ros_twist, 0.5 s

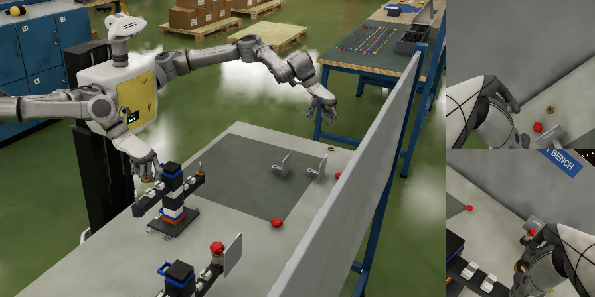R 521 -428 256, 1 2 -100, 100 1 1, 9, tips 18 38 121, 17 78 122, 7 49 68, -11 47 60. L 827 219 247, 0 0 -100, -100 -3 0, 23, tips 15 -24 122, 17 -78 124, 7 -47 80, -11 -44 71. Base. Camera 1228 -1190 940, -44 75 -50, 86 51 1

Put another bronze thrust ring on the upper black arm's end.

right_twist: {linear: {x: -0.029, y: -0.060, z: -0.037}, angular: {x: -0.01, y: 0.00, z: 0.02}}
right_gripper: {position: 0.000}
right_thumb: {thumb_x: 0.000, thumb_y: 0.000, thumb_z: 0.000}
right_index: {index_x: 0.000, index_y: 0.000, index_z: 0.000}
right_middle: {middle_x: 0.000, middle_y: 0.000, middle_z: 0.000}
right_ring: {ring_x: 0.000, ring_y: 0.000, ring_z: 0.000}
left_twist: {linear: {x: 0.000, y: 0.000, z: 0.000}, angular: {x: 0.00, y: 0.00, z: 0.00}}
left_gripper: {position: 0.022}
left_thumb: {thumb_x: 0.000, thumb_y: 0.000, thumb_z: 0.000}
left_index: {index_x: 0.000, index_y: 0.000, index_z: 0.000}
left_middle: {middle_x: 0.000, middle_y: 0.000, middle_z: 0.000}
left_ring: {ring_x: 0.000, ring_y: 0.000, ring_z: 0.000}
cmd_vel: {linear: {x: 0.000, y: 0.000}, angular: {z: 0.000}}
